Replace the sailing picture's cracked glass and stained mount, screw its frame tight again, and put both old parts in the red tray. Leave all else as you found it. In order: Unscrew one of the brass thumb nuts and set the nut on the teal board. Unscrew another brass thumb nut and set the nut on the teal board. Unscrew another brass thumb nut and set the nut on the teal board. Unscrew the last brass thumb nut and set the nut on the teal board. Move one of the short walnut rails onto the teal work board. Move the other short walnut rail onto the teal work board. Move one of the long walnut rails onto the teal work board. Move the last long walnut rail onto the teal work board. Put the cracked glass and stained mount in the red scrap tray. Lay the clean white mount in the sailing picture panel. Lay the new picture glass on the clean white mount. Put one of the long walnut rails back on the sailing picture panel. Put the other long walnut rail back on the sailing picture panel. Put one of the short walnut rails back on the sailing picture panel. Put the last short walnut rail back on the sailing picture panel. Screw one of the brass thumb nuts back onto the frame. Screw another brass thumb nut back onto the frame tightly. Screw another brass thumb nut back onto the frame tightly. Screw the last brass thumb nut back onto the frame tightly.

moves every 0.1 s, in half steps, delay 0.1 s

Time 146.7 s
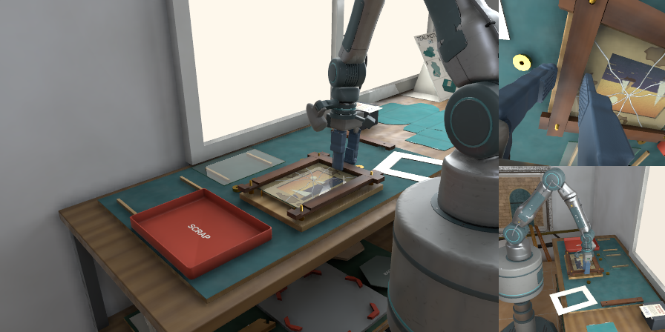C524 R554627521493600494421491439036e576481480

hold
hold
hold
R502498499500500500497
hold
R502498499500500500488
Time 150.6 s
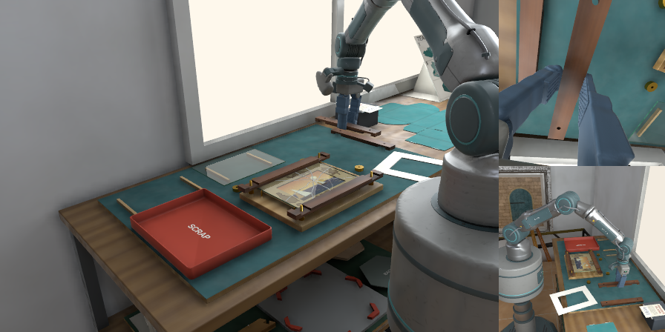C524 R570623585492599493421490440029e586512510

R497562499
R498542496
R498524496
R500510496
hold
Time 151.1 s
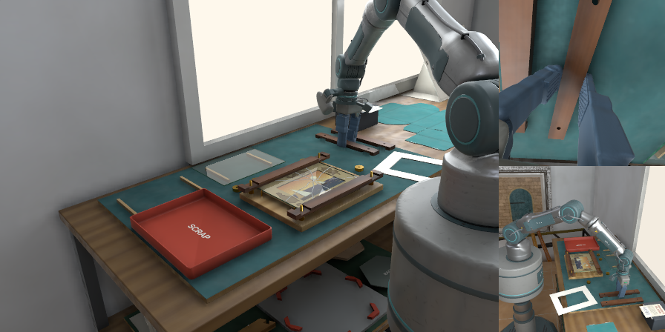C524 R570636586492600495421491440029e586517513

hold
R498506496500500500510
R498506496500500500509
hold
hold
hold
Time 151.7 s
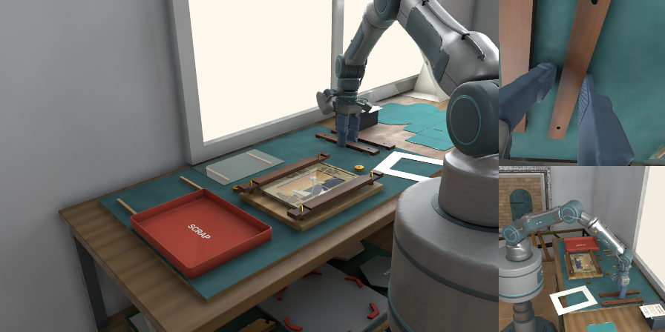C524 R570636586492600495421491440038e586517513

hold
R497504495498500501504
R497502493
R497486493
R497460495
R498430496
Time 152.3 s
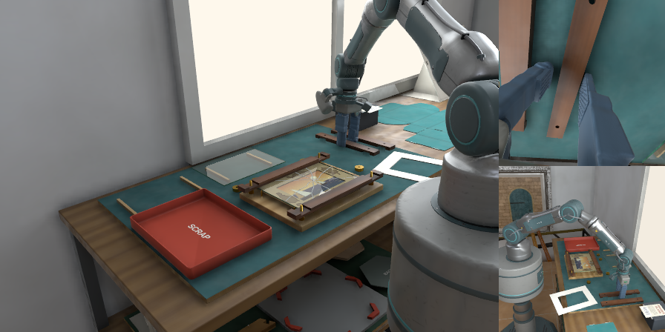C524 R570634586492600494421490440042e586517512

R497410495
R483418477500512500500
R454446451500536500500
R432472426499556498500
R421488413499564498500
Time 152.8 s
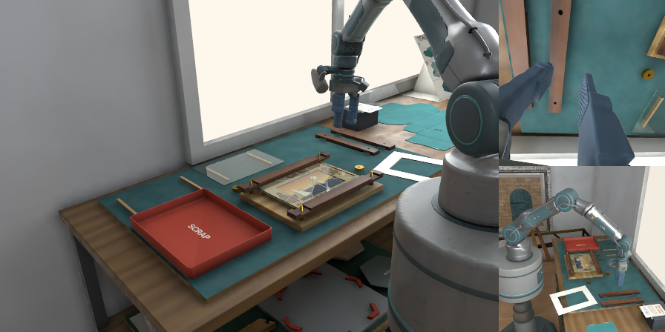C524 R563616579491600496411490455042e584503504

R418494411500566500500
R420498410500566500500
R420498410500566500500
R420496410500568500500
R420496410500568500500
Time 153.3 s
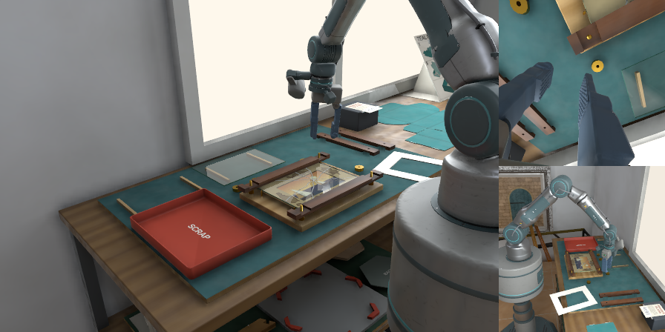C524 R542616555491600502402491515042e574489489

R420498410500568500500
R420498412500566500500
R423496413500566500500
R436504426498556501500
R455516448499538503500
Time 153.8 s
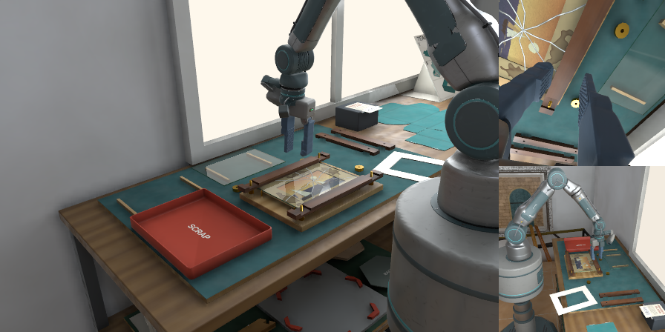C524 R520616531495600507429491569042e562483475

R478520473499522503500
R495510489
R501498497500502500500
hold
hold
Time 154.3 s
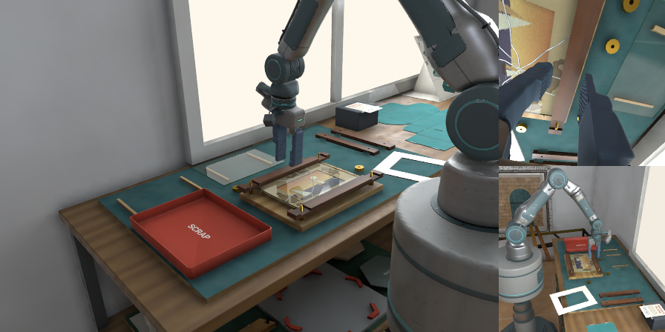C524 R516619526495600508439491579042e557483473

hold
hold
hold
R503498501
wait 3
R503516496500500500497
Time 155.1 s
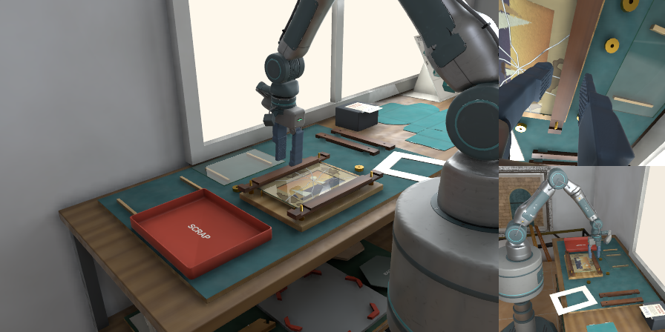C524 R516619526495600507439491579042e557483473

R501534497
R502538499
R502528499
R505514496500500500497
hold
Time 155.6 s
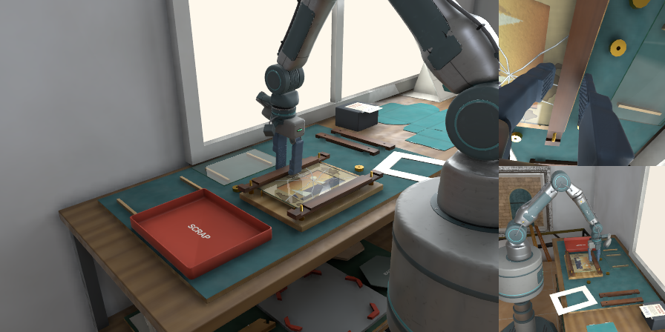C524 R516627526495600507439491579039e555487476

hold
R502498499501500502497
hold
hold
hold
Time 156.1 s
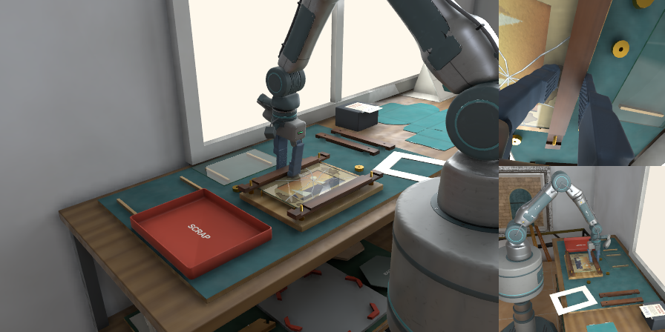C524 R516627526495600507439491579033e555487476

R503498496500500500491
hold
hold
hold
R502498499500500500493
R502498499500500500504
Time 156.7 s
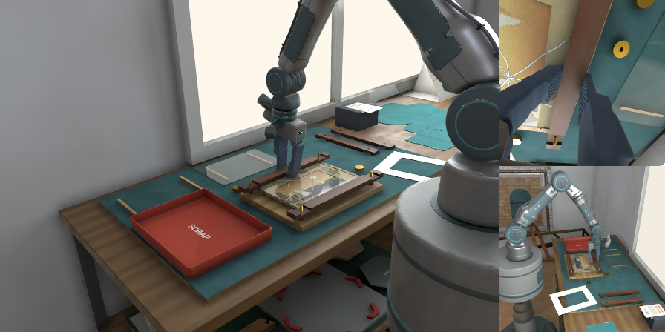C524 R516627525495600507439491579029e555487476

hold
hold
hold
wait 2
R502490499
R502482499
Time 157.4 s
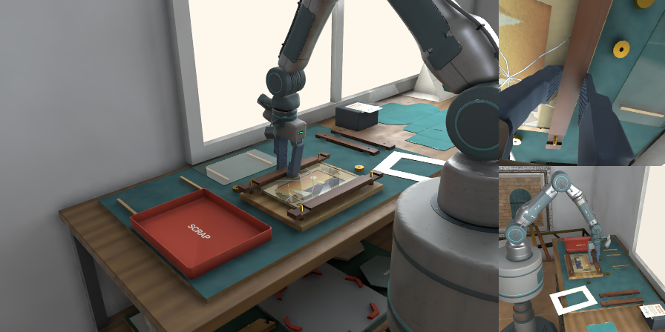C524 R516627525495600507439491579029e555487476

R502474499
R502470499
R502464499
R502460499
R503472496
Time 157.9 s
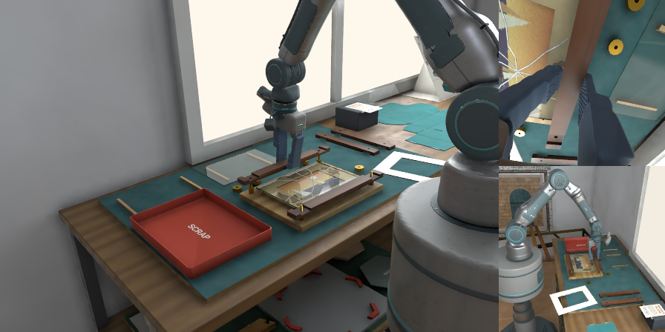C524 R516621526495600507439491579029e557484473

R502488499
hold
hold
R517498521500482500500
R533498546500460500500
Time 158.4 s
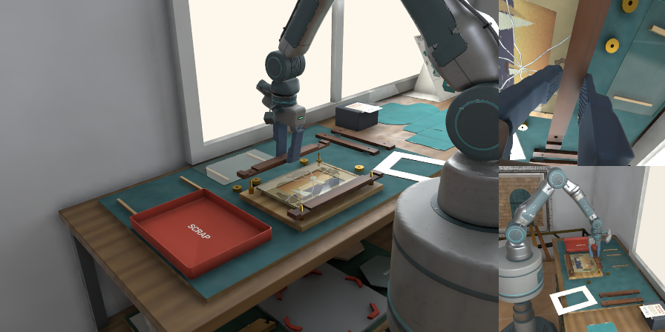C524 R516618526495600507438491578029e559483473

R550498572498442501500
R559496587500432500500
R562496593500426500500
R562496593502424499500
R562498593502424499500
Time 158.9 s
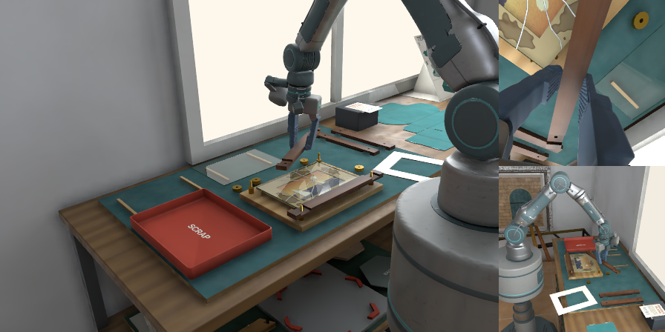C524 R528617545492600503407491536029e565487483

R562498593502424499500
R562498593500424500500
R563498590500424500500
R557506583502428499500
R550518572502436499500
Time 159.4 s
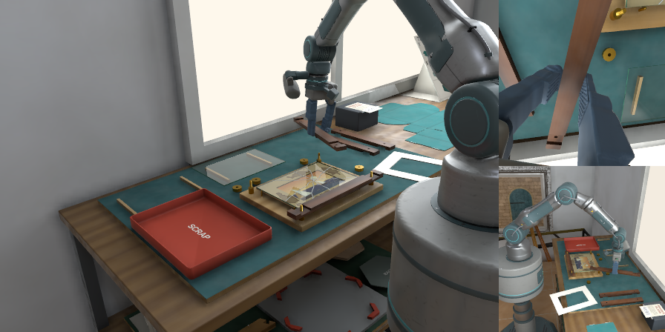C524 R545617571492600497406491466029e574500499

R530546544502462499500
R511572515
R500570500502498499500
R498550496
R498530496
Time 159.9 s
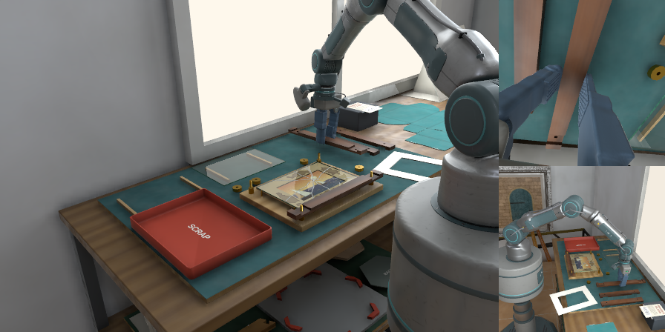C524 R552632582493600495421492440029e576515510

R498520496
R498508496
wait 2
R498506496500500500510
R498504496500500500509
hold
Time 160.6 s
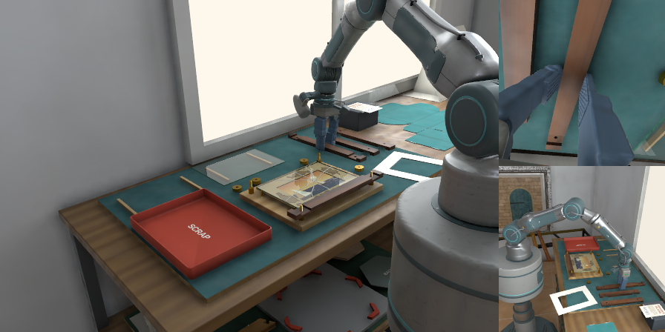C524 R552636582493600495421492440029e575517510

hold
hold
hold
R497504495500500500504
R497502493
R495486494
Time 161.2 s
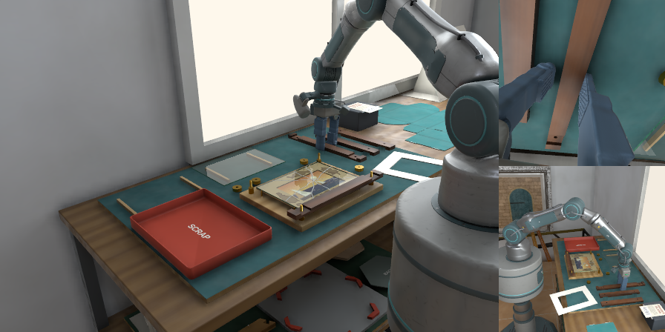C524 R552636582493600496421492439042e575517510

R497460493
R500428496
R500410496
R499420474500512500500
R494446436500532500500
